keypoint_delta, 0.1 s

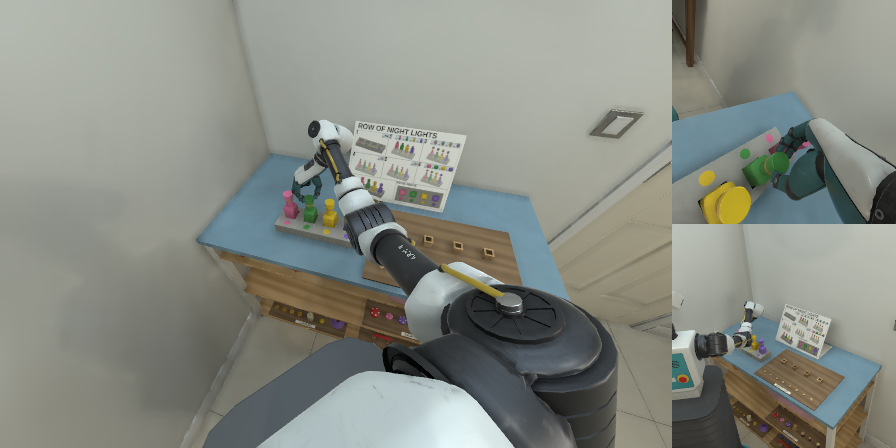R -94 530 582, 0 100 0, -98 0 -19, 26, tips 15 27 124, 24 68 125, 6 67 125, -10 40 62, -21 39 56. Base. Head -32 49. Camera 680, 0 76 65, 100 0 0

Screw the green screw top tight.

R500500500486500494514500505t501516496i498490498m500491497r500500497l500500498 B500500500
